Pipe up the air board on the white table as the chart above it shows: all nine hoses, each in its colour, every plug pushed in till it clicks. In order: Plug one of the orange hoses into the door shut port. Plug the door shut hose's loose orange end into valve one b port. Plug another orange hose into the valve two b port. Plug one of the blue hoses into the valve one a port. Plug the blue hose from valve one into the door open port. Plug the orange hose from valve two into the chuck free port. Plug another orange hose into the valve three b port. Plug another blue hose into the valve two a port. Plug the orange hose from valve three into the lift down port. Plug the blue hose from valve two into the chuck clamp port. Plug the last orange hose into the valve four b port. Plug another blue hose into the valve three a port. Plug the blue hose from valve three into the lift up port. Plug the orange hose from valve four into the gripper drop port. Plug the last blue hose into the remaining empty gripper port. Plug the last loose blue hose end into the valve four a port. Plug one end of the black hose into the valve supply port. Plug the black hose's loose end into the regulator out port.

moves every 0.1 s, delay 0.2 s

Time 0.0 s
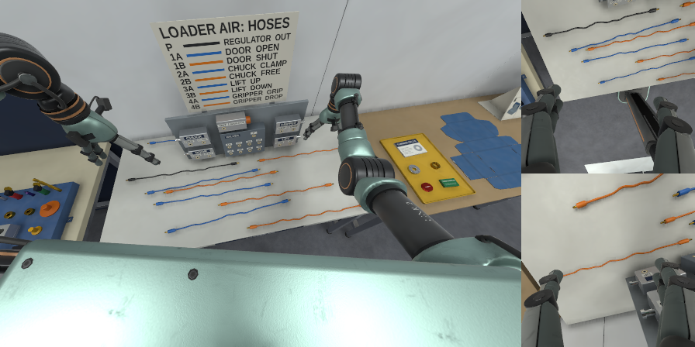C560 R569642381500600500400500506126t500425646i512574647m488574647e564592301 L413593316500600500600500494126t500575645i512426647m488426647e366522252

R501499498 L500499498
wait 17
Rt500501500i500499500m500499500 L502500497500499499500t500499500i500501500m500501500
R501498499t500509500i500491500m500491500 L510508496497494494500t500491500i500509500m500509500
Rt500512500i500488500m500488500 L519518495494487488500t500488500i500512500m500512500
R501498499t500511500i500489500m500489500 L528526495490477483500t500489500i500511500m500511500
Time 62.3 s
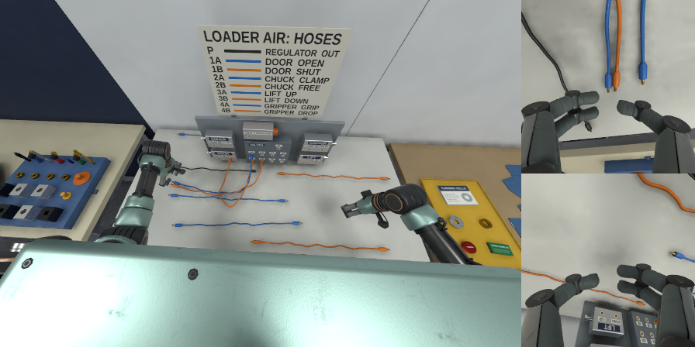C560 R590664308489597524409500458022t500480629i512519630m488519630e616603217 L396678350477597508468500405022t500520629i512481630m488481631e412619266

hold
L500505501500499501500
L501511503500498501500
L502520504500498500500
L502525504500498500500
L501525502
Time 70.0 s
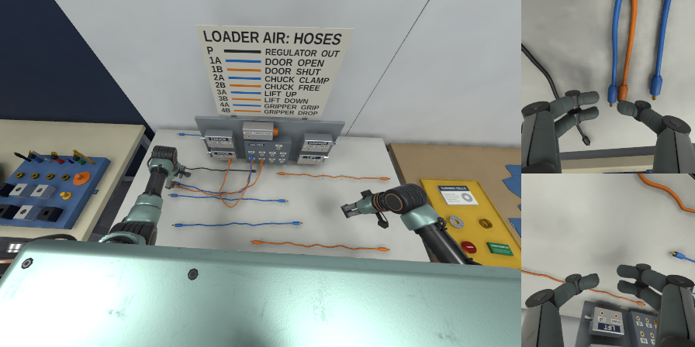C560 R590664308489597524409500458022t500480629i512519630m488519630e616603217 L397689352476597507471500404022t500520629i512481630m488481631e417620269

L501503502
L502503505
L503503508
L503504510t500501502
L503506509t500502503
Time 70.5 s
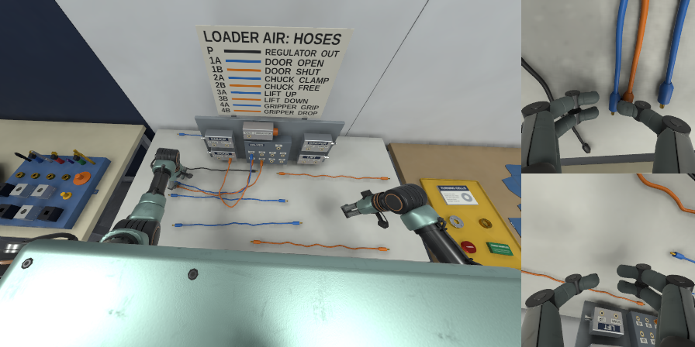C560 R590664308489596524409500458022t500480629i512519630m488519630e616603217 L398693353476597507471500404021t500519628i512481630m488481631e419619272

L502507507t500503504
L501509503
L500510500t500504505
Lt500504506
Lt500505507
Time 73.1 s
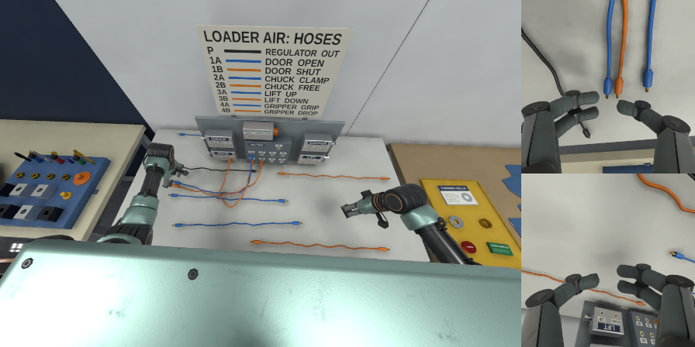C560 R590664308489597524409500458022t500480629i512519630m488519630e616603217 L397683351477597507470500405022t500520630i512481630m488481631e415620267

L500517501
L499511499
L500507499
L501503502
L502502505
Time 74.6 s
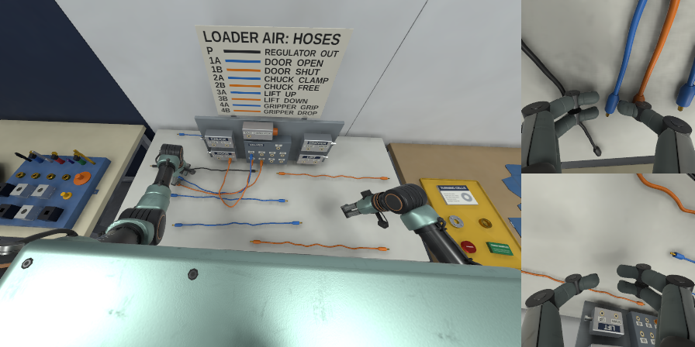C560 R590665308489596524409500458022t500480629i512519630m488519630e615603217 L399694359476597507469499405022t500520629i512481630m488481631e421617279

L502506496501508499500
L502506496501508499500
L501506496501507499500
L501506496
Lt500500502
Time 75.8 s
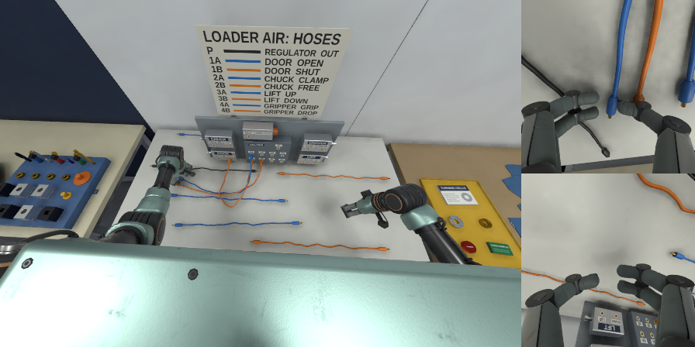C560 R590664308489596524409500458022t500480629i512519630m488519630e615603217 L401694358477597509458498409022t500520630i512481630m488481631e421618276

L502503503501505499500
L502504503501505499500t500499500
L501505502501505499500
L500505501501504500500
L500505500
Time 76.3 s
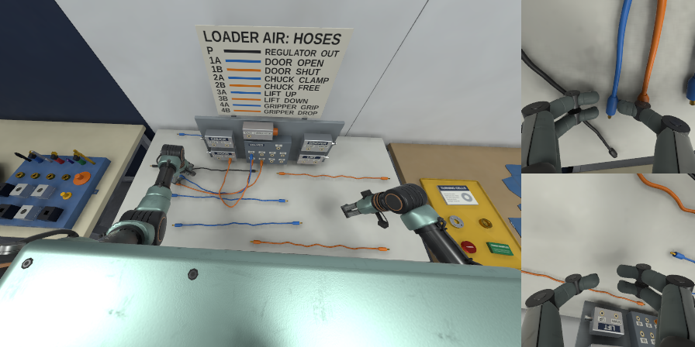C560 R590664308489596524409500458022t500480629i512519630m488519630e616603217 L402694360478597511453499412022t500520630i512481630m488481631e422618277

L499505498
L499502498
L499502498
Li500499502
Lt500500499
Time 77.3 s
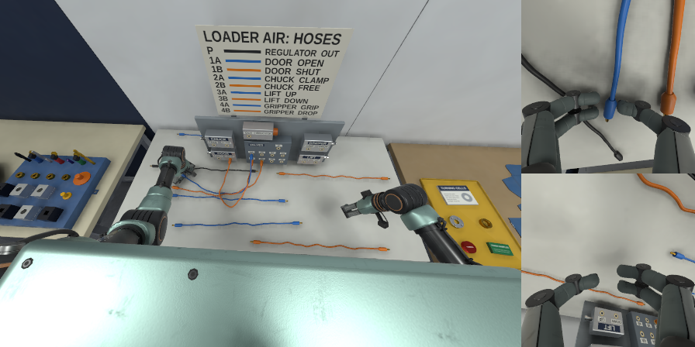C560 R590664308489597524409500458022t500480629i512519630m488519630e616603217 L402695361479597513450500414020t500519629i512482629m488481631e422618277

Lt500502500i500504501m500503500
Lm500500499
Li500504501
hold
Li500503501
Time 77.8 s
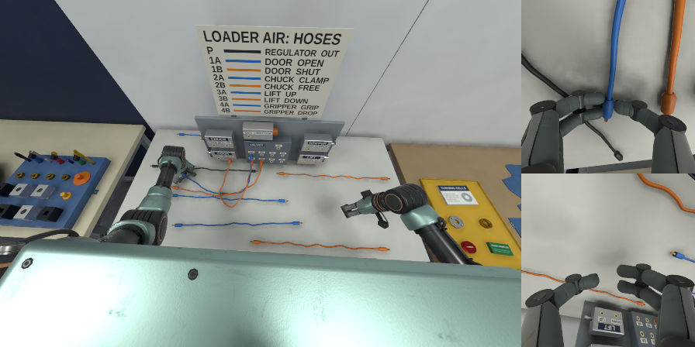C560 R590664308489596524409500458022t500480629i512519630m488519630e616603217 L402695361479597513450500414012t500516630i512488629m488486631e422618277

Li500503502
Lt500495498i500501500m500503499
Lt500487493i500506497m500508496
Lt500481488i500511493m500514493
Lt500482488i500513492m500514492
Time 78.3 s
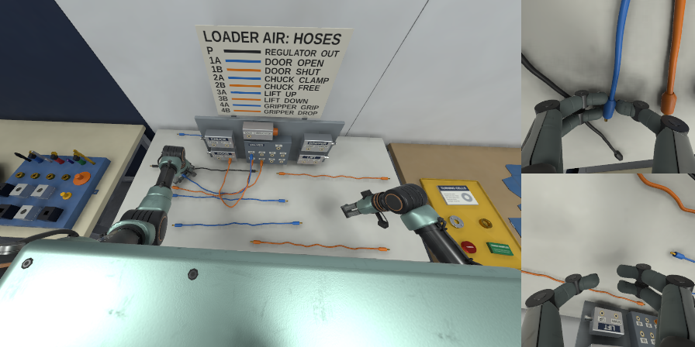C560 R590664308489596524409500458022t500480629i512519630m488519630e616603217 L402695361479597513450500414012t500517630i512491630m488486630e422618277

L499499497t500483489i500514492
L499493497m500515492
L503486498500504500500t500483489i500515492
L511479499500510500500t500485491i500513494m500513494
L523477499500517499500t500487493i500511495m500511495
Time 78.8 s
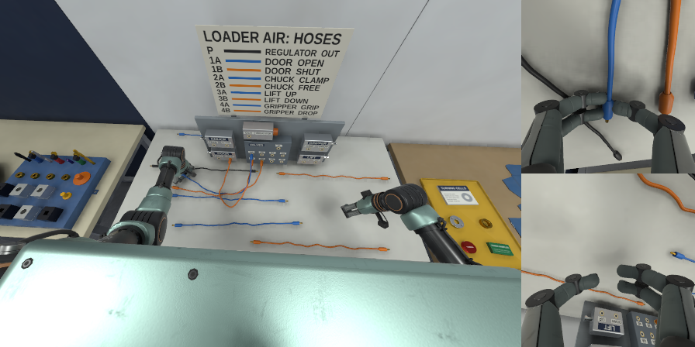C560 R590664308489597524409500458022t500480629i512519630m488519630e616603217 L402694360479597512450500414007t500513628i512490630m488487630e422618276

L533480500500525499500t500487492i500511494m500512494
L540484503500530499500t500486491i500513493m500513493
L544486505500532499500t500484489i500514491m500514492
L543488506500531500500t500482488i500516490m500516491
L542492504500531500500t500481487
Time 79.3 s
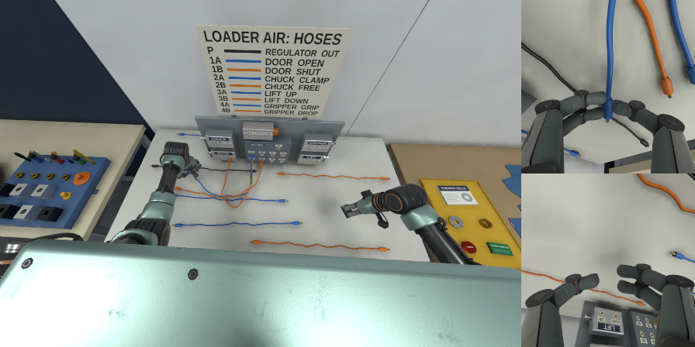C560 R590664308489597524409500458022t500480629i512519630m488519630e616603217 L416685361485597519423501436007t500513629i512491631m488487631e426621271

L541496502500532500500
L539499499500531500500m500517490
L534502499500527500500
L528504502500522500500
L518504505500514500500t500483488i500515491m500516491
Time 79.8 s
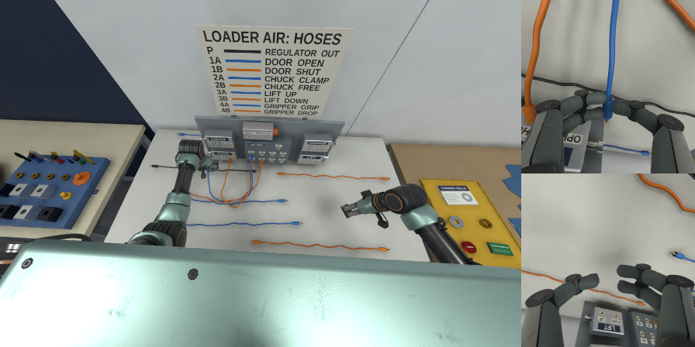C560 R590664308489597524409500458022t500480629i512519630m488519630e616603217 L438682363497597524401500487007t500513629i512491631m488487631e436623270

L508503507500507500500t500486491i500513493m500513493
L502501507i500512493
L500499504
L499499500
hold
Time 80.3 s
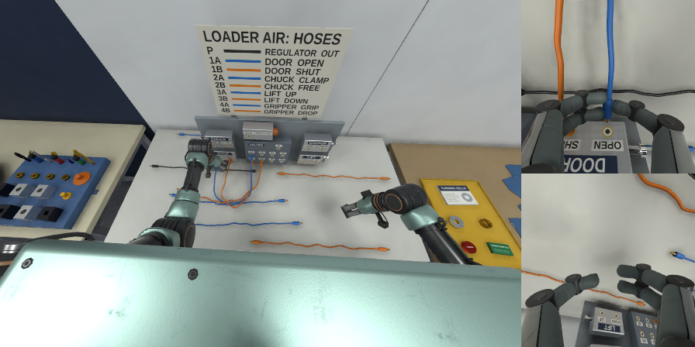C560 R590664308489597524409500458022t500480629i512519630m488519630e616603217 L446683366502597524401500511007t500513629i512491631m488487631e441622273

hold
L499498500500499500500
L499497502499498500500
L500497504
L500497505499498500500
L500497504499498500500
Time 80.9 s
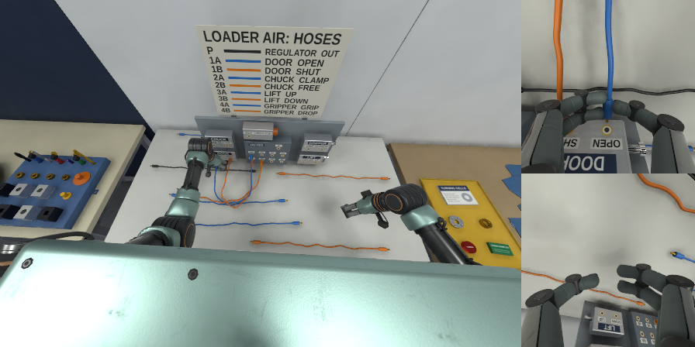C560 R590664308489597524409500458022t500480629i512519630m488519630e616603217 L446683367502597523400500509007t500513629i512491631m488487631e441622274

L500496504499498500500
L500497504499499500500
L499499504
L499499505
L499499506
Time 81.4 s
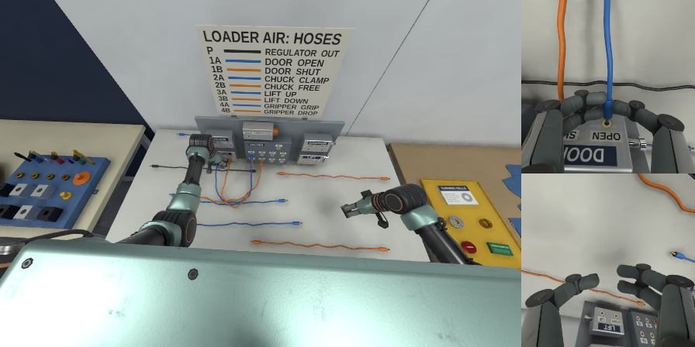C560 R590664308489596524409500458022t500480629i512519630m488519630e616603217 L447682369501598521400500506007t500513629i512491631m488487631e442620277

L500499505
L499499506i500513492
L499498507t500484489i500515491m500515492
L499498509t500482488i500516490m500516491
L499498508t500481486i500517489m500517490
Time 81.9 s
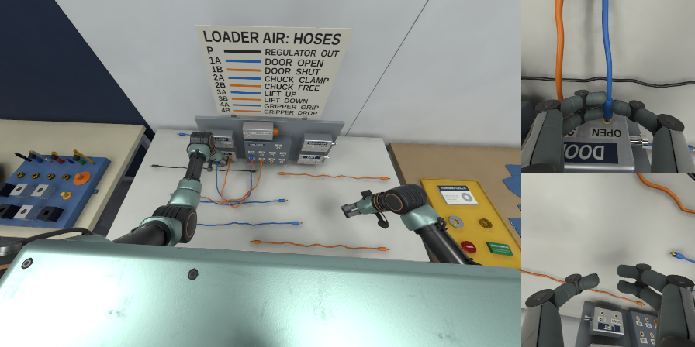C560 R590664308489596524409500458022t500480629i512519630m488519630e616603217 L447682372501598521400500506007t500513629i512490631m488487631e442619281

L499497510
L499497511
L499496513
L499496515
L500497515
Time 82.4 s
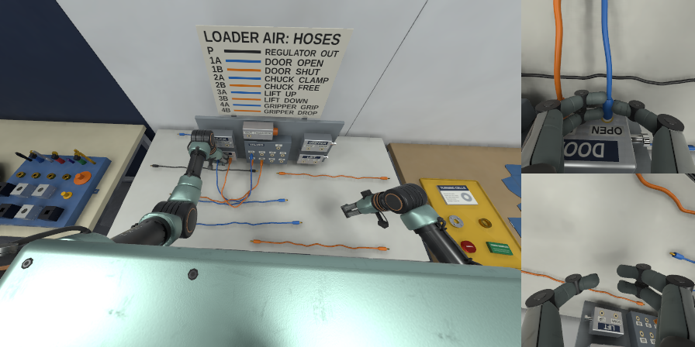C560 R590664308489596524409500458022t500480629i512519630m488519630e615603218 L447682374501598520400500506007t500513629i512491631m488487631e442617284

L500496514
hold
L499496514
hold
hold
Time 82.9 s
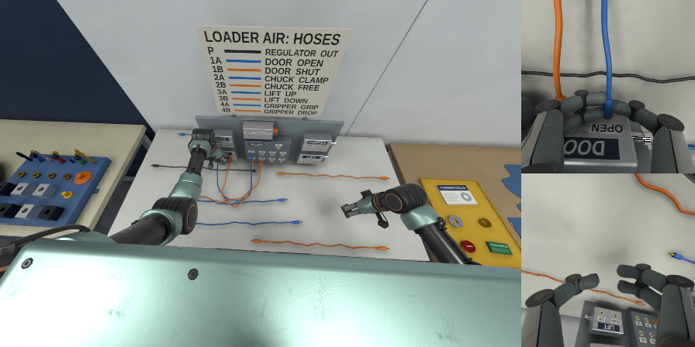C560 R590664309489596524409500458022t500480629i512519630m488519630e616603219 L447682376501598519400500506007t500513629i512490631m488487631e442616287

L499496512t500483489i500515491m500515492
L499496509t500492494i500505495m500507495
L499496507t500503499i500495499m500497499
L499496506t500507500i500491499m500494500
Lt500508501i500491500m500493501
L499496501t500507501i500492500m500492501
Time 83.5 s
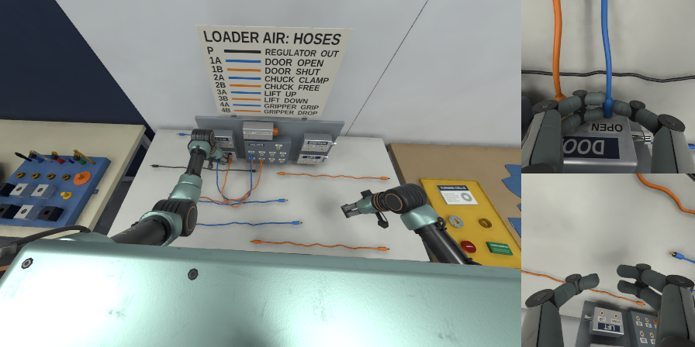C560 R590664308489596524409500458022t500480629i512519630m488519630e616603218 L447682376501598521400500506010t500514628i512487630m488487630e442617284

L500492499t500503501i500497501m500492502
L500487496
L497482491500497500500t500499500i500501500m500496501
L491480486500493500500m500499501
L480483482500485500500m500502500
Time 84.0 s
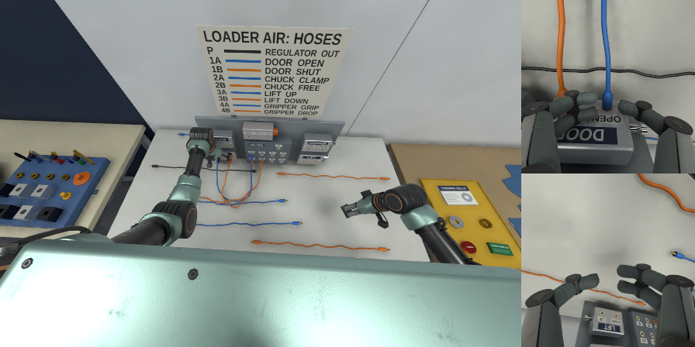C560 R590664308489597524409500458022t500480629i512519630m488519630e616603217 L447678374501598521400500506025t500521630i512480631m488479631e442617283

L471490478501477500500i500501500m500503500
L464497477501472500500
L460500476501469501500
L460501477501468501500
L461501477501468501500
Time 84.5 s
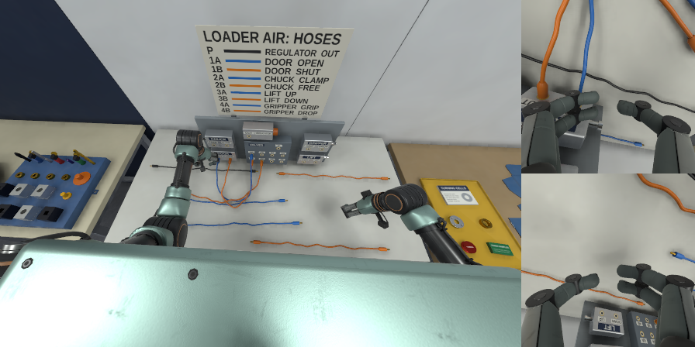C560 R590664308489596524409500458022t500480629i512519630m488519630e616603217 L434673365493597522405500470022t500520629i512481631m488480631e436622273

L461500477501467501500
L460499476501467501500
L460500477501468501500
L462501478500469501500
L466503481500472501500
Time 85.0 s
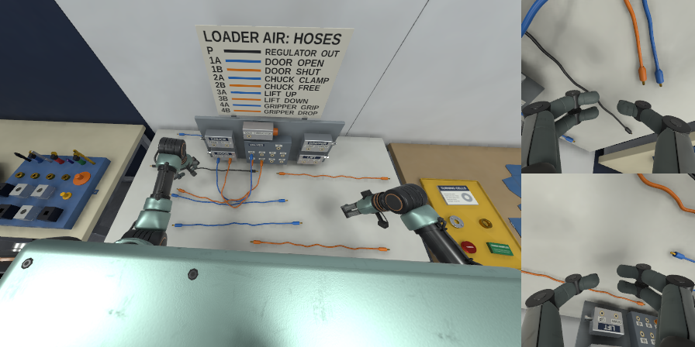C560 R590664308489597524409500458022t500480629i512519630m488519630e616603217 L413673353481597516436500423022t500520629i512481631m488481631e423623265

L473506485500478501500
L483508490500486500500
L491509494500493500500
L496505497500497500500
hold
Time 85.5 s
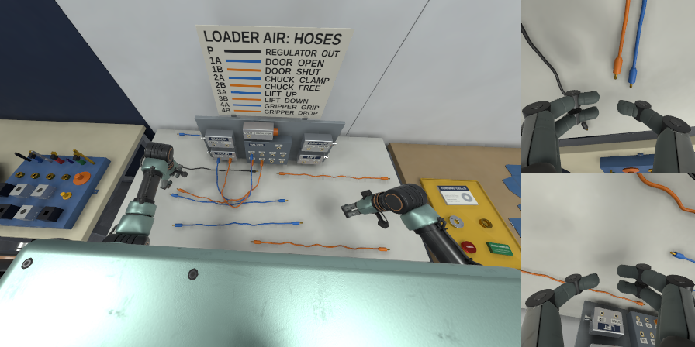C560 R590664308489597524409500458022t500480629i512519630m488519630e616603217 L399676345475597507471500404022t500520629i512481631m488481631e413621261

L500499499
hold
hold
hold
L500499500
L501499500
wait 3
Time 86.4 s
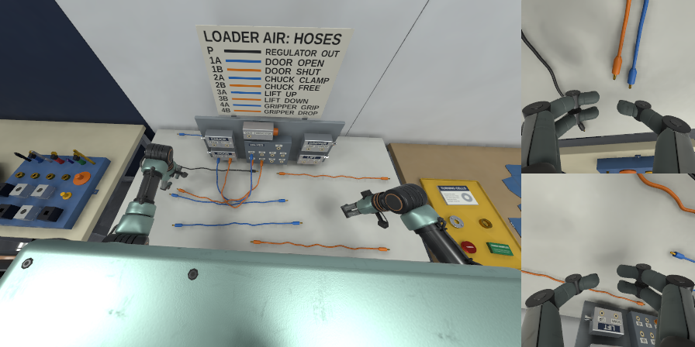C560 R590664308489597524409500458022t500480629i512519630m488519630e616603217 L399677345475597507472499404022t500520629i512481631m488481631e413621261

L501503497
L504508495500501500500
L509515490500504500500
L513520487500505499500
L513523488501505499500
L509522491501504499500
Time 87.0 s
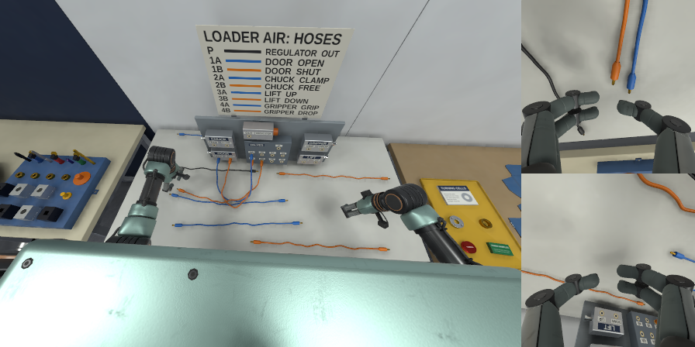C560 R590664308489597524409500458022t500480629i512519630m488519630e616603217 L401681343475597507470499405022t500520629i512481631m488481631e415622259

L505520494
L501517497
L499511499
L500506500
L501503502
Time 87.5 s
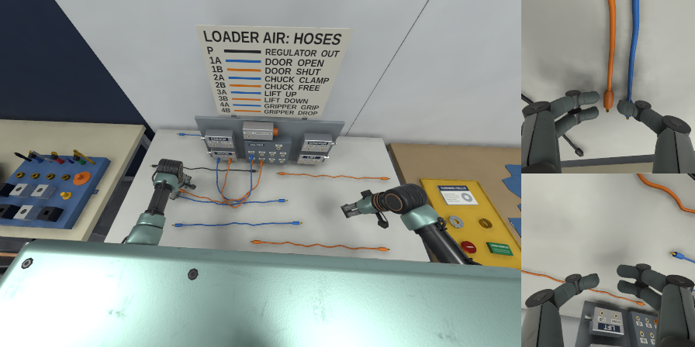C560 R590664308489597524409500458022t500480629i512519630m488519630e616603217 L405692340477597509465500406022t500520629i512481631m488481631e418624255

L502501504
L502502505
L502503504
L501504502
L500503500
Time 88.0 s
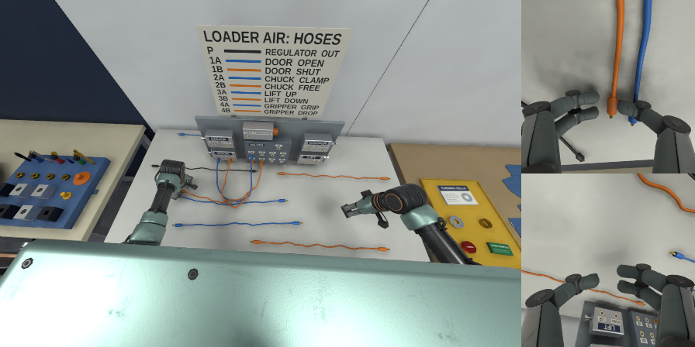C560 R590664308489597524409500458022t500480629i512519630m488519630e616603217 L406694341477597509465500406022t500520629i512481631m488481631e420624257

L499502499
hold
hold
Lt500496500i500504500m500505499
Lm500505500
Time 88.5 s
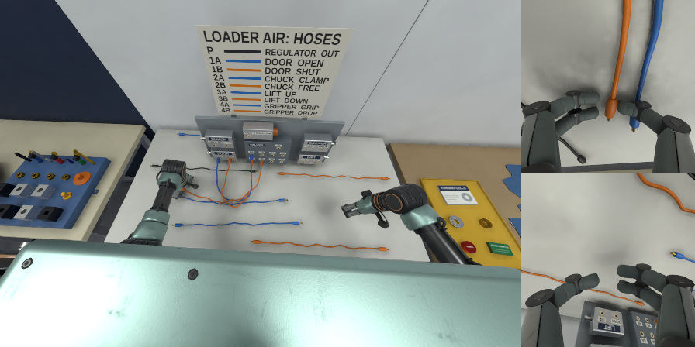C560 R590664308489596524409500458022t500480629i512519630m488519630e616603217 L406695342477597509465501406022t500520629i512482630m488481631e421624259

L499502498t500496500i500504501m500505500
Lt500496500i500504501m500505500
Li500504501m500505500
Lt500497500i500504501m500505500
Lt500502500i500504501m500500499
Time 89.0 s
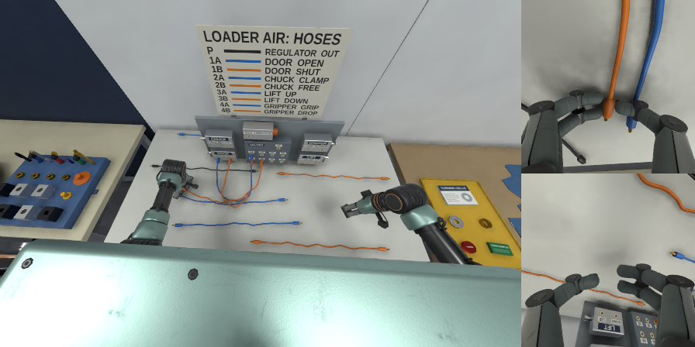C560 R590664308489596524409500458022t500480629i512519630m488519630e616603217 L406695342477597509465500406014t500517629i512486630m488486631e421624259

Li500504501
Lt500496498i500502499m500504498
L499502498t500488494i500507496m500510496
Lt500482489i500511493m500515493
Lt500481488i500514492m500516491
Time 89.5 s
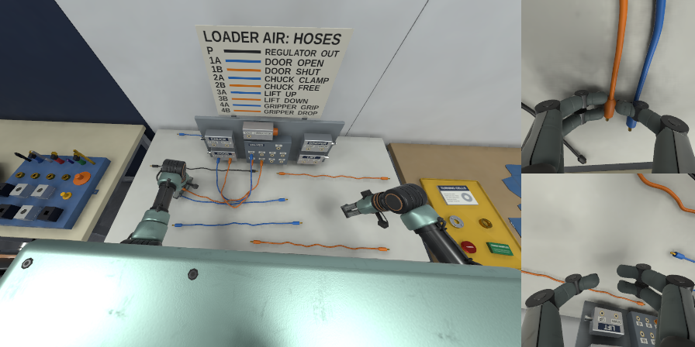C560 R590664308489597524409500458022t500480629i512519630m488519630e616603217 L406695342477597509465501407011t500517629i512491630m488488630e421624259

L499499498
L499493498i500514491m500517490
L504482501500505500500t500481487i500515491
L513471505500513500500t500484489i500513492m500515491
L523466509500522500500t500486492i500511494m500514493
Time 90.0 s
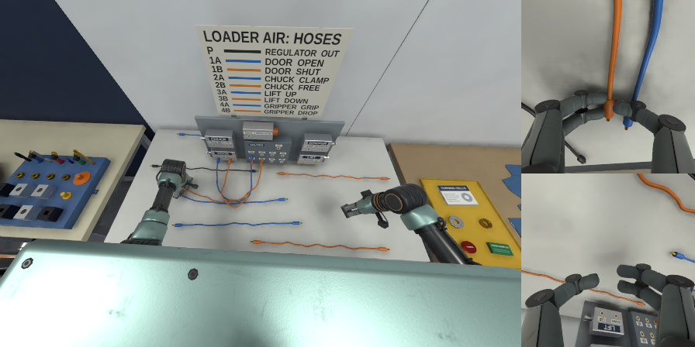C560 R590664308489597524409500458022t500480629i512519630m488519630e616603217 L406694342477597509465500407007t500514629i512491630m488489631e420624258

L531466513500528500500t500486491
L536468517499533500500t500485491i500512493m500514492
L538469520499534500500t500483489i500514492m500516491
L537469520499535500500t500481487i500515490m500517489
L536468518500534499500t500480486i500516490m500518489
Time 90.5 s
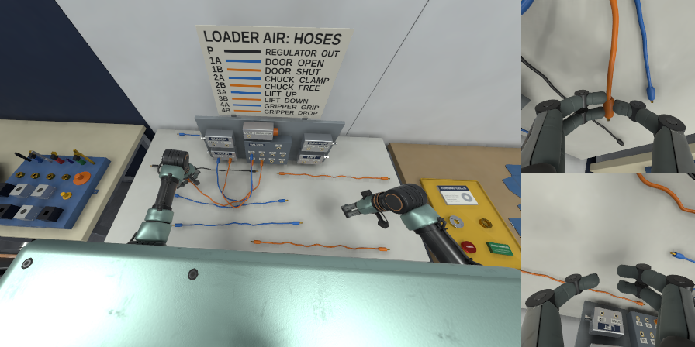C560 R590664308489597524409500458022t500480629i512519630m488519630e616603217 L418679348482597517431500428007t500514630i512491631m488489631e425625258

L536468518500535499500
L535470518500534500500
L533473519500531500500
L528479521499526500500
L519487520499518500500t500482487i500515490
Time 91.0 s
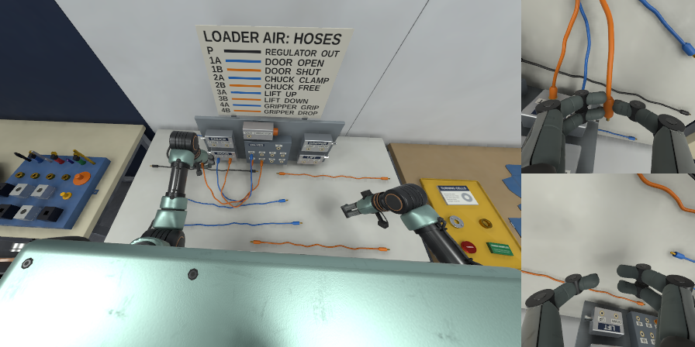C560 R590664308489597524409500458022t500480629i512519630m488519630e616603217 L438663358495597524402500481007t500514630i512491631m488489632e435624267

L509494516500509500500t500485490i500513492m500515492
L502499510t500485491i500512493
hold
L499499500
hold
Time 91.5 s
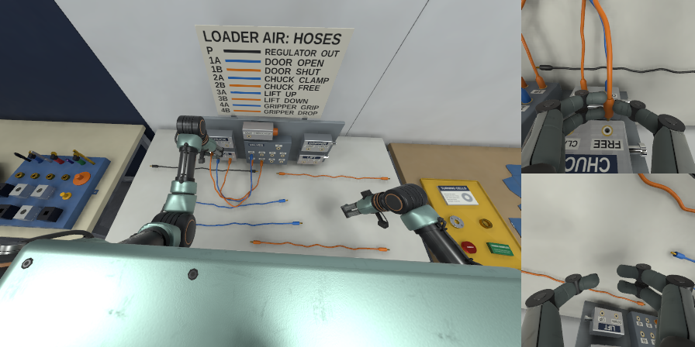C560 R590664308489597524409500458022t500480629i512519630m488519630e616603217 L447657367501597523400499508007t500514630i512491631m488489632e441621276

hold
L499498499
L499497501
L500495502500500499500
L500495502
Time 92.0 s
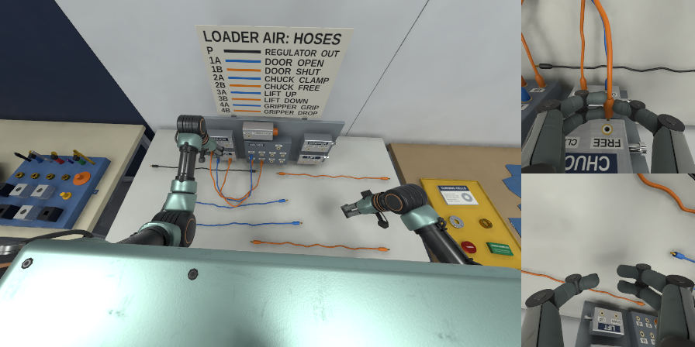C560 R590664308489597524409500458022t500480629i512519630m488519630e616603217 L447657367501597524400500508007t500514630i512491632m488489632e441620276

L500496502
L500497502
L500497503
L499498504
L499499505
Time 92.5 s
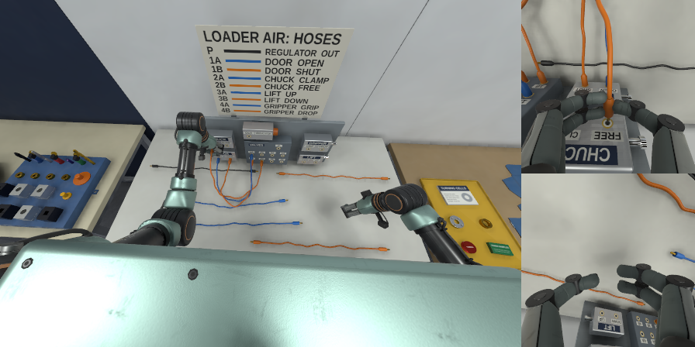C560 R590664308489597524409500458022t500480629i512519630m488519630e616603217 L447655369502597523400500508007t500514630i512491632m488489632e441620278

L500499505
L500498505
L499498505
L499498507t500483488i500514491m500516490
L499498508t500482487i500515490m500518489
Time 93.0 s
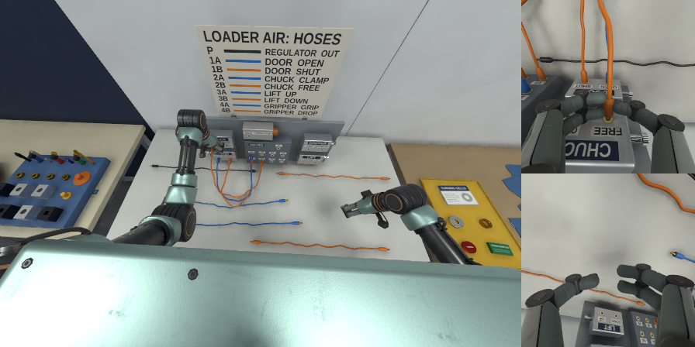C560 R590664308489596524409500458022t500480629i512519630m488519630e616603217 L447655372502597523400500508007t500514630i512491632m488489632e441618281

L499498508t500480486i500517489m500519488
L499497509
L500497511
L500496512t500480485
L500496514
